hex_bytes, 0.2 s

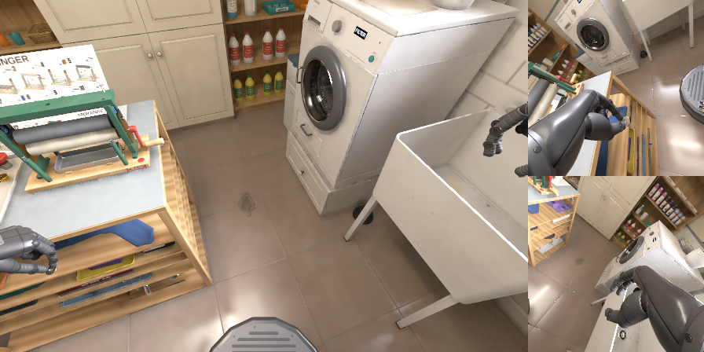R 393 278 265, -1 100 0, -34 0 94, 33, tips 15 23 125, 24 70 126, 6 71 126, -10 40 66, -21 39 60. L -489 526 183, -1 100 0, -65 0 -76, 0, tips 20 -42 125, 22 -59 125, 6 -44 74, -10 -40 67, -22 -39 60. Base. Head 0 50. Camera 1439, 0 77 64, 100 1 0

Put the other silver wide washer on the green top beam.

81F8097F48027F5800A7A8008008008008008008008008008008008008008008007EE81180D805805800FFF8008008008008008008008008008008008008008008007E4A0A78F800800
